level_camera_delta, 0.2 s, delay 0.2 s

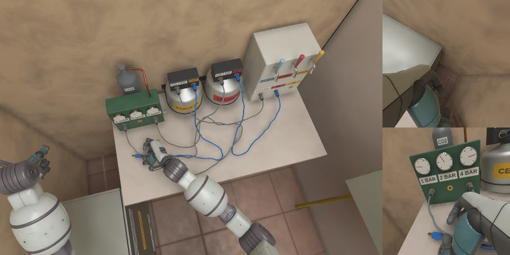R -237 1211 336, -68 73 -1, -2 0 100, 14, tips 24 34 133, 26 83 136, 9 55 93. L -557 939 256, 4 58 81, 36 -77 53, 16, tips 24 -32 133, 25 -84 135, 9 -54 93. Base. Camera 1243, 0 93 37, 100 0 0

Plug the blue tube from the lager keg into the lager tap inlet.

R477512497500497500500t500500500i500500500m500500500 L500500500t500500500i500500500m500500500 B500500500
